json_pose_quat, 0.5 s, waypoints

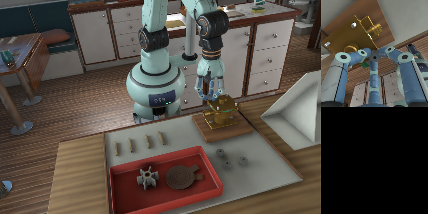R 410 103 135, 0 1 -100, -87 -49 0, 18, tips 0 -16 147, 15 8 147, -15 8 147. Base. Camera 1073 -208 593, -81 15 -56, 24 97 -8
{"arm": {"position": [0.410, 0.103, 0.135], "rotation": [0.004, -0.862, 0.507, 0.002], "gripper": 0.018, "thumb": [0.000, -0.016, 0.147], "index": [0.015, 0.008, 0.147], "middle": [-0.015, 0.008, 0.147]}, "base": [0.000, 0.000, 0.000]}

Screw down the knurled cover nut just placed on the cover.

{"arm": {"position": [0.410, 0.102, 0.145], "rotation": [0.003, -0.864, 0.504, 0.002], "gripper": 0.038, "thumb": [0.000, -0.028, 0.147], "index": [0.024, 0.014, 0.146], "middle": [-0.025, 0.013, 0.146]}}
